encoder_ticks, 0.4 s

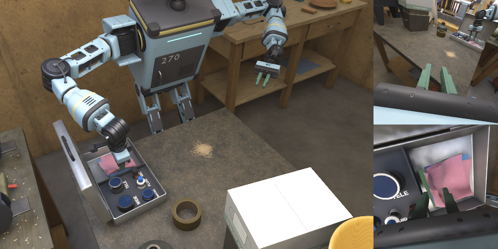R joints 118 69 -114 97 95 -82 115, 426 -448 66, -22 0 -98, -98 -1 22, 32. L joints 76 96 -84 131 1 17 -116, 389 268 170, 52 -79 -32, -84 -55 0, 22. Torso joints 436. Base. Camera 1237 -621 930, -66 38 -65, 50 86 0
3392,2837,755,3148,3131,1116,3360,32,2911,3140,1096,3543,2059,2241,723,22,436,0,0,2048

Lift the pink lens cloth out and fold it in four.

3432,2865,787,3188,3127,1070,3358,32,2911,3140,1095,3543,2060,2241,722,23,436,0,0,2048
